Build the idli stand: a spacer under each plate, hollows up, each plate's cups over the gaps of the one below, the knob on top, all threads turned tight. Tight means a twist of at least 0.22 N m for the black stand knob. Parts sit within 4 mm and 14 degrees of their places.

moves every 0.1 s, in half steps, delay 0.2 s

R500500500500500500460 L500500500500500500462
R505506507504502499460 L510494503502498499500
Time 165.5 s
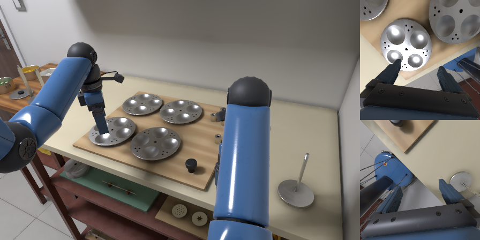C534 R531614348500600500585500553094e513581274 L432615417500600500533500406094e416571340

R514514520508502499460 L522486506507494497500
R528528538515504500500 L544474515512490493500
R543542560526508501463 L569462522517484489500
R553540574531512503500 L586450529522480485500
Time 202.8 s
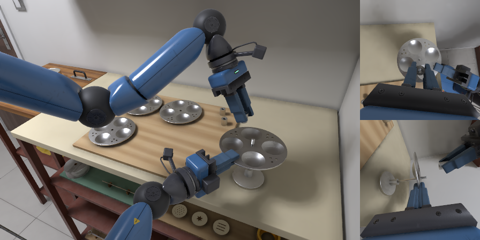C534 R531612364583509555508400505003e446607260 L539588377535588469434500425021e449572374

R499548498493500509500
R497528499497500503525
R497512499
hold
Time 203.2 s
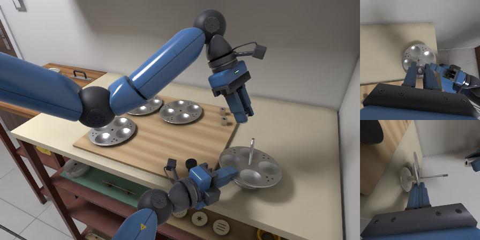C534 R531623364582518554515402510003e446607261 L539588377535588469434500425021e449572374

hold
hold
R500500500
hold
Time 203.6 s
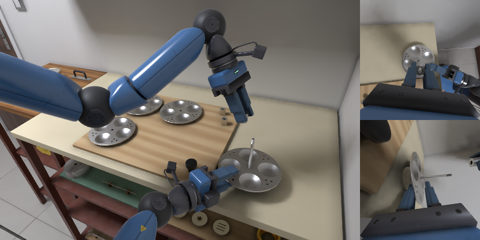C534 R531623364582519554515402511028e446607261 L539588377535588469434500425021e449572374

hold
hold
R487498490 L508508493
R470498479500500500528 L518520485
R448496467500498500500 L525532477
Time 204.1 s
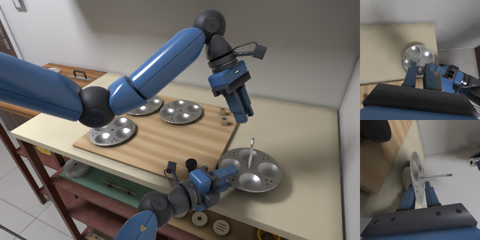C534 R531623364582518554515402510028e446607260 L539588377535588469434500425021e450572373

R429492461500494500500 L528538474
R418488478500482500500 L520534479
R413484502502470499500 L507528491
R411482515502464499500 L502524499
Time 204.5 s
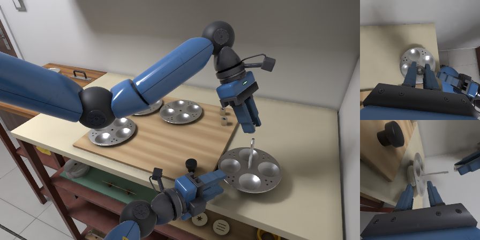C534 R516622357578519559515402512056e443604247 L544596371535588469434500425021e451571371

R410482518500462500500 L499524503
R412482517500460500500 L499534503
R412482517502460499500 L500548500
R414482516502462499500 L500560500
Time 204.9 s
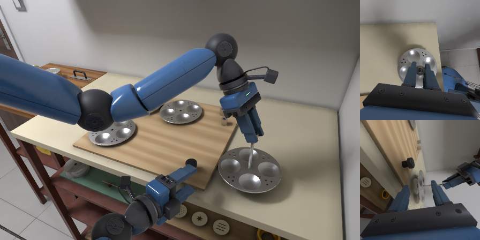C534 R496618360559519579511402515056e443600237 L545603371535588469434500425021e449573370

R420482514500464500500 L500566500
R438486511500472500500 L500566500
R461492509502482499500 L500558500
R481496505 L498542501
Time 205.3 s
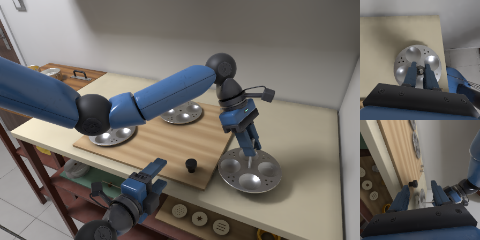C534 R481615363539518590507402517056e445598231 L545615371535588469434500425021e447575370

L500526500500500500516
R497500499500498500500 L500510500
hold
hold
